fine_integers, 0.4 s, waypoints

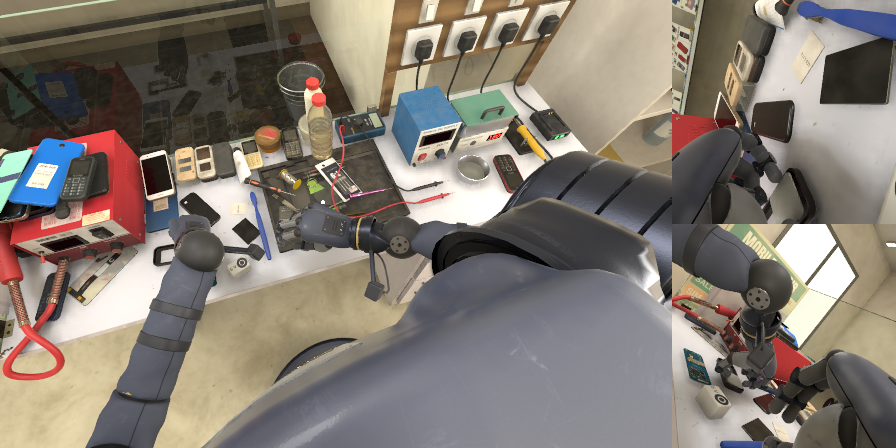R 366 -114 86, 47 43 -77, 56 52 64, 18, tips 15 30 124, 24 63 125, 7 63 125, -10 40 66, -22 39 59. L 515 63 8, 19 46 -87, -91 41 2, 20, tips 16 -21 107, 17 -70 108, 6 -44 68, -10 -41 60, -21 -40 55. Base. Head -35 62. Camera 102 -37 661, 38 -27 -89, -58 -82 0
36623,-11392,8622,10887,24892,9036,1826,1474,3002,12413,2355,6335,12547,655,6321,12544,-979,4044,6584,-2150,3936,5934,51526,6338,834,-14475,22631,4110,2047,1573,-2117,10702,1696,-6951,10781,637,-4377,6769,-985,-4120,5999,-2117,-4018,5474,0,0,0,-6162,10885

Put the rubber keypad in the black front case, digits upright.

36642,-11392,8621,10888,24894,9035,1839,1483,3003,12417,2370,6320,12544,653,6326,12542,-980,4045,6563,-2112,3942,5916,51503,6394,692,-14470,22648,4161,2482,1572,-1870,10697,1699,-7204,10781,639,-4378,6746,-994,-4159,5990,-2079,-4021,5496,-11,-4,-2,-6159,10884
